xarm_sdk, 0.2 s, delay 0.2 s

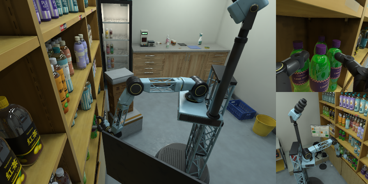R 895 196 861, 91 -41 0, -41 -91 0, 61, tips 0 -44 175, 30 124 157, 0 41 177, -30 121 161. Base. Camera 274 1145 1832, 19 -83 -52, -97 -24 3
arm.set_servo_cartesian([895.2, 195.7, 860.9, 155.0, -89.8, 1.0])
arm.set_gripper_position(343)
arm.move_thumb(0.0, -43.5, 175.4)
arm.move_index(30.3, 124.3, 157.2)
arm.move_middle(0.0, 41.2, 177.5)
arm.move_ring(-30.3, 120.5, 160.7)
base.move(0.0, 0.0, 0.0)

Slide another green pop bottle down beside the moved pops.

arm.set_servo_cartesian([824.2, 211.7, 863.9, 157.3, -89.7, -1.4])
arm.set_gripper_position(365)
arm.move_thumb(0.0, -45.9, 175.4)
arm.move_index(30.3, 123.7, 157.3)
arm.move_middle(0.0, 43.1, 178.5)
arm.move_ring(-30.3, 124.7, 156.8)
